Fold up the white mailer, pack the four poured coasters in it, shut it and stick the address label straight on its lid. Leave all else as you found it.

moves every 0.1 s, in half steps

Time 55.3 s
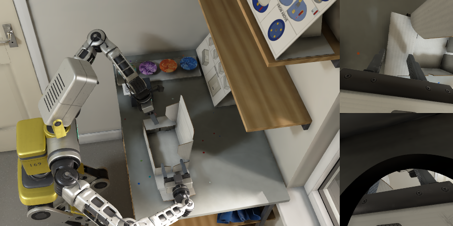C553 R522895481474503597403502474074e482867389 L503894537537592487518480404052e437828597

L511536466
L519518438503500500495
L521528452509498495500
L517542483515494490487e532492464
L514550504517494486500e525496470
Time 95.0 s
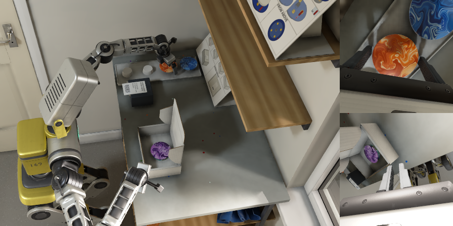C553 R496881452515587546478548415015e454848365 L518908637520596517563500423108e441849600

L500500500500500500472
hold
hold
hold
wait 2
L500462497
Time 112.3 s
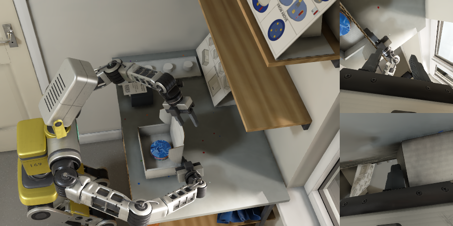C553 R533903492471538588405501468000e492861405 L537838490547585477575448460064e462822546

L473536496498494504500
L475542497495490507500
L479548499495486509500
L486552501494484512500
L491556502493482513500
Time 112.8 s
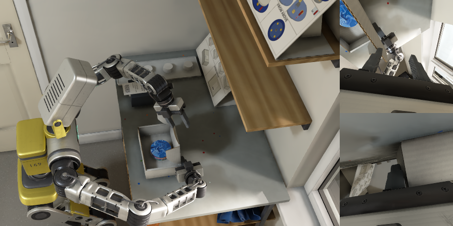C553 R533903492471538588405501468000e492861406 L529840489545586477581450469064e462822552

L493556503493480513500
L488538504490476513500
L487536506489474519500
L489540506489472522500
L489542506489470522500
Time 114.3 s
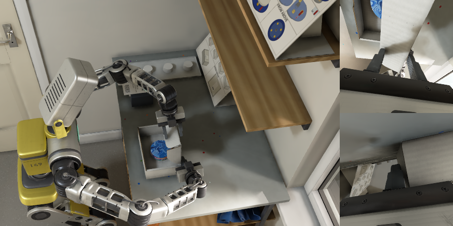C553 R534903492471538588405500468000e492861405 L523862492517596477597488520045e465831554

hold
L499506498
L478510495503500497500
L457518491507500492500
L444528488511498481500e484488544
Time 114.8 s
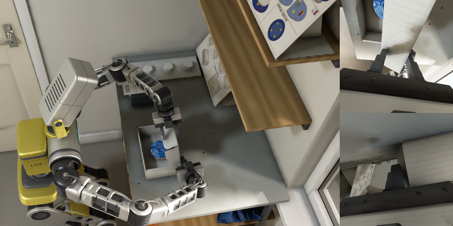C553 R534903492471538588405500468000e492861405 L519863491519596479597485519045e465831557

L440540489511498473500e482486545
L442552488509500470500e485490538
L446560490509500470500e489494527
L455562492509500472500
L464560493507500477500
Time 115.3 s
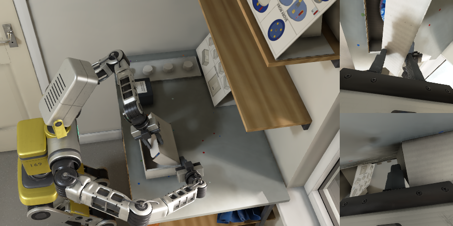C553 R534903492471538588405500468000e492861405 L504875488545588487589458518045e461828565

L475556497503498482500
L482552497503498487500
L489544499503500487500
L493538498503500487500
L496534501
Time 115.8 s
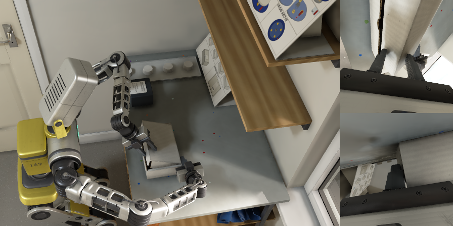C553 R534903492471538588405500468000e492861406 L499886487557581490582445517045e462830564

L494528499500500500503
L487520497498500514500
L478514495495500529500
L472512494493500536500
L473514496492500538500
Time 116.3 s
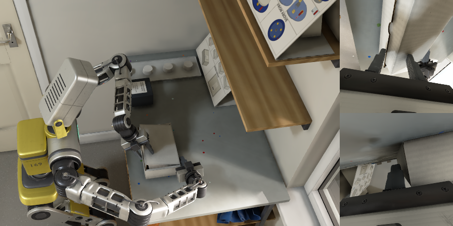C553 R534903492471538588405500468000e492861405 L495891487544589487589459518049e463834565

L478516495493500536500
L482518497494500533500
L487522497496502524500
L494524499497500515500
L497520500
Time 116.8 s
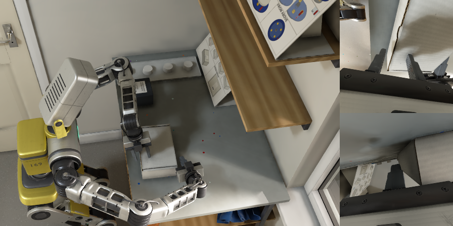C553 R534903492471538588405500468000e492861405 L491896486520596482597483520049e465840566

L497514500
hold
hold
R500472500 L494472515504504492500
R502442499 L492442535508508481503
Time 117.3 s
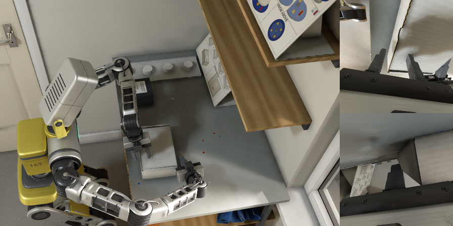C553 R534901492471538588405500468000e492860405 L490895487522596483597482519048e464839567

R502426490499504498500 L501436574512504470500
R507432474494510499500e485450469 L511456612515496467500e445460578
R522452441486522498500e471446449 L517468633518492468500e434470590
R531472414479534496500e456450433 L518468634519492467500
R534486398476536496500 L518470634519492467500
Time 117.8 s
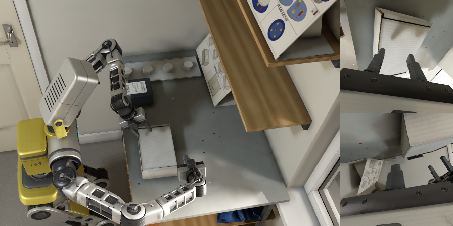C553 R538887480485546587401500483000e486848394 L492883515549587497586452516052e449830587

R530488404478534495500 L517470633518492468500
R525490423482528497500 L515472621517494471500
R519492444487520497500 L514476600516494475500
R510496471492510499500 L508486558
R504500492497504500500 L504496520
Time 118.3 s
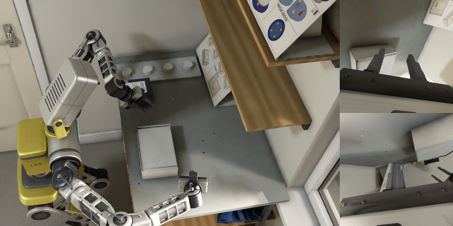C553 R543884462505558581400502505000e477843384 L496877542567573510572432512052e431834603

hold
L502500499502500499500
R500500500 L500500500
hold
B499500501
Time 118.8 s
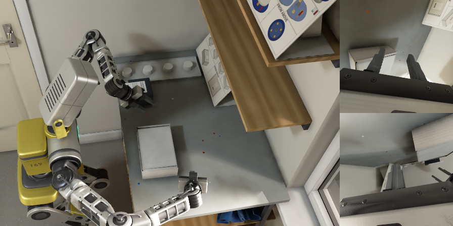C553 R544884462506558581400502506000e477843384 L496876543568573511572431512052e431834603

B491500508
B476500522
B461499536
R497496503 L494498502 B450498546
B446497550
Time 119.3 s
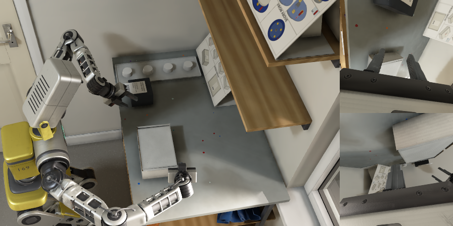C553 R529884474496558581400502494000e473843388 L472877549566573518570431520052e405834602

R498500501 B450498547
B460499538
R502502499 B475499524
R503502497 L504502499
hold
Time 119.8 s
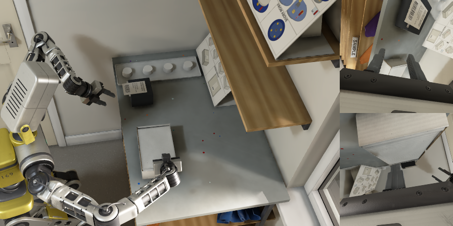C553 R514884482489558580401502485000e466843392 L451876551564572525567431526052e374834597

L504502499
R500500500
hold
hold
hold
L501508527502504490506
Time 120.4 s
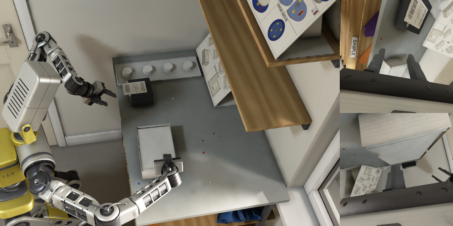C553 R515884482489558580401502485000e467843392 L452876551565572524567431526054e375834597

L504518559505508481500
L503526583507510474500
L504526592509512470500
L504526594510512468500
L505526589510512471500
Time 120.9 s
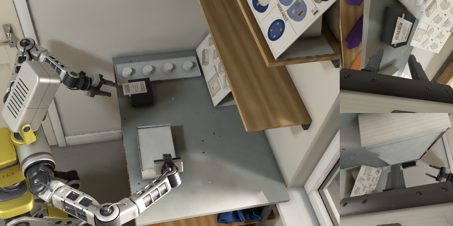C553 R515884482489558580401502485000e466843392 L453883574583552522550414514058e351850603

L510524566506510479500
L517520540504506486500
L514512520
hold
hold
hold
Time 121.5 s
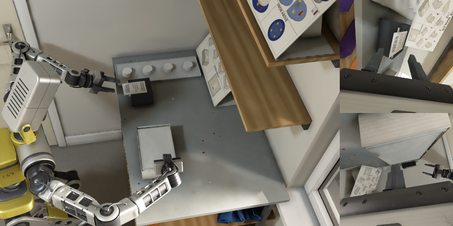C553 R515884482489558580401502485000e466843392 L455887581588544520543410510058e343855602

hold
hold
L502498499
L504498499
hold
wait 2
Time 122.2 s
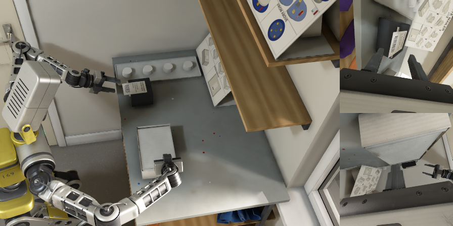C553 R515884482489558580401502485000e466843392 L456886581588544520543410510058e343854602

L528510506500502500506
L554522513500504500500e552492504
L560526514500504500500
L547522511
L528514506500502500500
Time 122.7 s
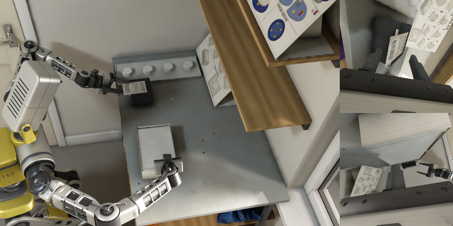C553 R515884482489558580401502485000e466843392 L467891584588544518543410509064e353854603

hold
hold
hold
L500500500500500500460
L500500500500500500460
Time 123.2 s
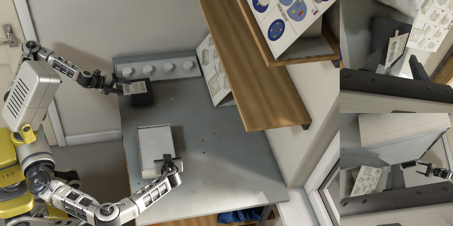C553 R515884482489558580401502485000e466843392 L468892584588544517543410509050e355854603

L500500500500500500460
L501500502500500500477
L500500500
hold
hold
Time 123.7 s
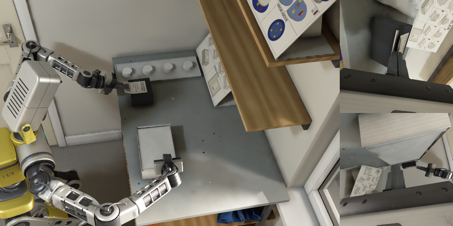C553 R515884482489558580401502485000e466843392 L468892584588544517543410509000e354854603

hold
hold
hold
L500502500
hold
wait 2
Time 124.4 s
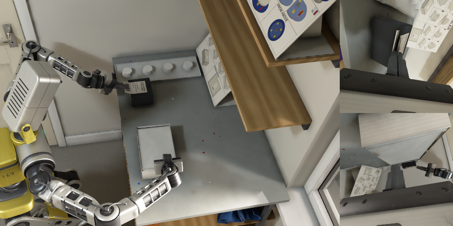C553 R515884482489558580401502485000e466843392 L468892584588544517543410509000e354854603

L494468499
L492434496
L496412475500500503500
L508414452499500506500e529454495
L529440425499502511500e572448488
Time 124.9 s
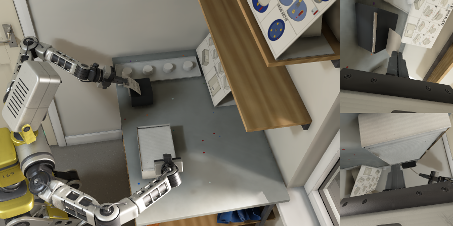C553 R515884482489558580401502485000e466843392 L468874577587546517545411509000e355847603

L545472402498502514500e605452480
L554492392497502515500e620452467
L555496389497500515500
L555494389497500515500
L555494389497502515500
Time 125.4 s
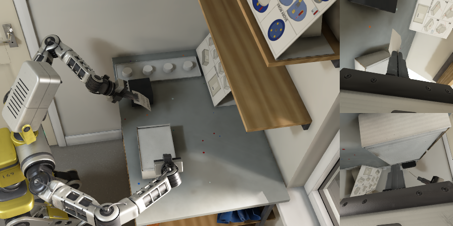C553 R515884482489558580401502485000e466843392 L483871549579559515558419511000e385835593

L553496390497502515500e601466424
L553496390497502515500
L553494390497502515500
L553494390497502515500
L553494390497502515500
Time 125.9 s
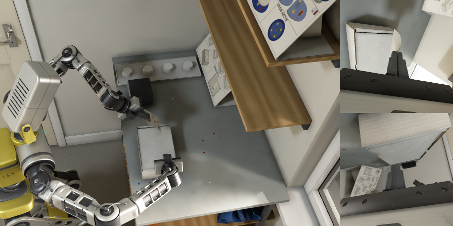C553 R515884482489558580401502485000e466843392 L497870520570571512569429512000e410829571

L551492392498502514500
L544494405497502513500
L533496427498502510500
L520498461
L507498487
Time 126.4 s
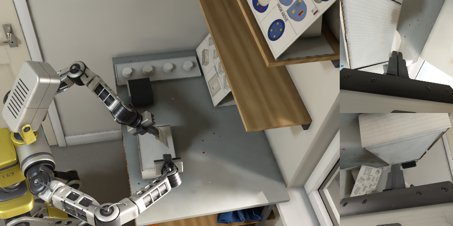C553 R515884482489558580401502485000e466843392 L506869501563577510576436512000e422830548

hold
hold
hold
hold
R500500500500500500534 L503528500500504500500
R499500506 L500558500500506500500
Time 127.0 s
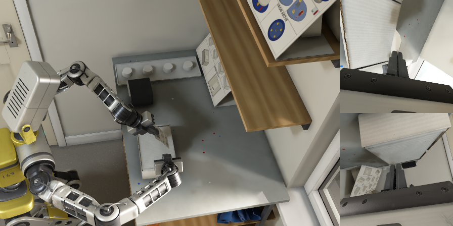C553 R515884482489558580401502485018e466843392 L506871501564576510576435511000e422831549

R497504528 L478576498
R493508555 L455578495
R488510581 L459572494
R490516593 L478558498
R492532573 L490534498
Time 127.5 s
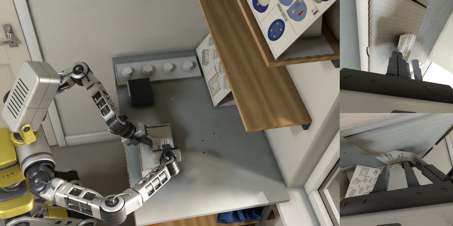C553 R513886498489558580401502484034e471843401 L499890500564576508576435510000e422837554

R494546543500500500500
R498544517
R501534504500500500500e505510509 L500500500
R502522499
hold
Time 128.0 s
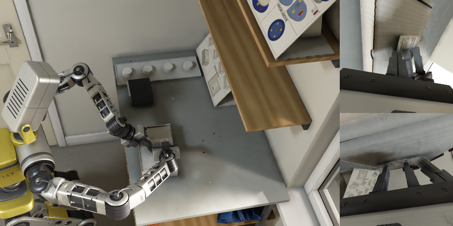C553 R512893504488557581401502485034e473846406 L498892500564577508576436510000e423838554

R497522497
hold
hold
L500502500500500500500
hold
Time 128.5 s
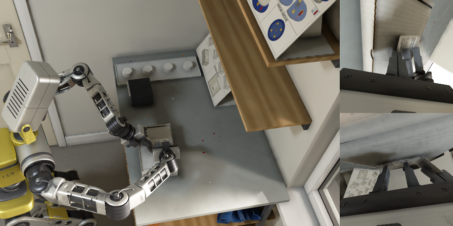C553 R513893504488557581401502485034e473846406 L498892500564577508576436511000e423839554

hold
hold
hold
L503498500500500500522
hold
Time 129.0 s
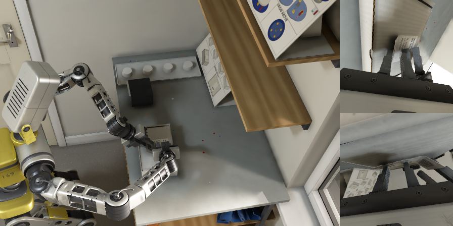C553 R512894504489557581401502485034e473846406 L499892500564577508576436511022e423839554

L497500500
hold
L501500502
L508496501
L507486502503500500500
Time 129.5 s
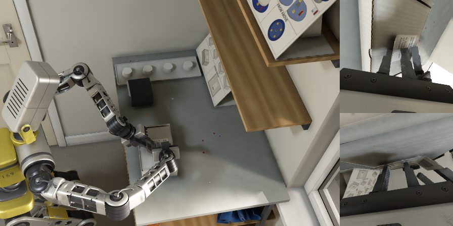C553 R512894504489557581401502485034e473846406 L499890500564577508576436511022e423838554

L486470508
R499516496 L468456524500500500540
R497500497 L468462559500500500540
R489486496 L478476590500500500537
R455482492 L483484606498498501500
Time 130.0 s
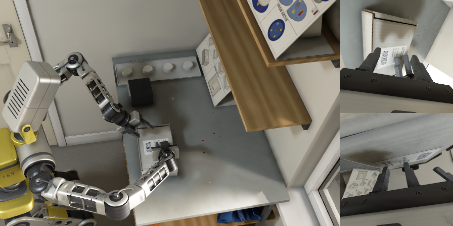C553 R511892503488558580401502484034e473845405 L493882514564576509576435510070e416833565

R429490488 L481482608
R446510490 L483482606
R478524495 L483484606501498502500
R496528498 L484484605
R500522500 L484484598500498500500e442500549
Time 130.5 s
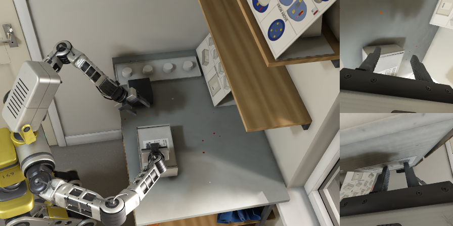C553 R501894502489558581401503485034e470844399 L488877542563577509576436511070e400834583

R500522500 L487488580
R499522498 L492494558500498500500
L497498531
hold
hold
L503502500
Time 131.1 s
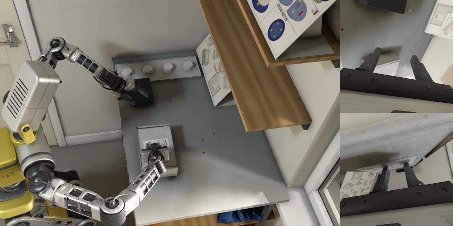C553 R501894502489557582401503485034e470844398 L486875552564577510576436512070e392835589

hold
L503502500
L503504500
hold
L503502500
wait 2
R498488491 L503502500
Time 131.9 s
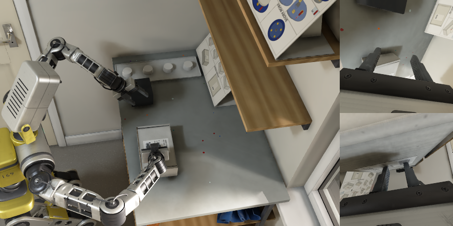C553 R501894502489557581401503485034e470844398 L486876552564577510576436512070e393835589

R498456478494500502536
R502434452e473466463
R502438419
R503446405
R502450406
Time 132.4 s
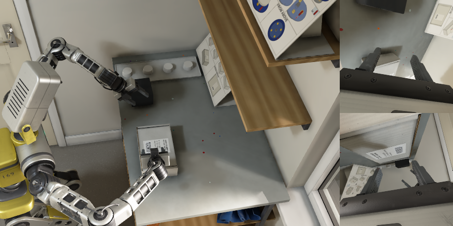C553 R502879484489559580401502485070e463840387 L486876552564577510576436512070e393835589

R500458423
R500468443
R502484468
hold
hold
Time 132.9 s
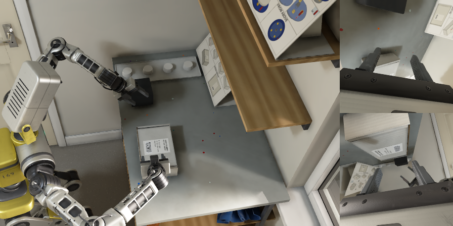C553 R502874474489559580401502485070e457841379 L486876552563577510576436512070e393835589

hold
R500500500
hold
hold
hold
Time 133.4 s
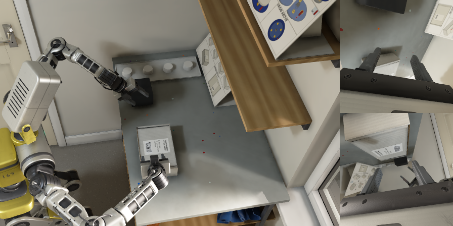C553 R502874474489559580401502485070e457841379 L486876552563577510576436512070e393835589

hold
hold
hold
hold
hold
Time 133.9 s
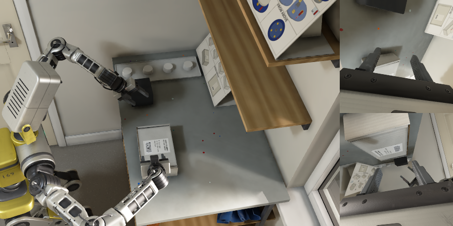C553 R502874474489559580401502485070e457841379 L486876552563577510576436512070e393835589

done
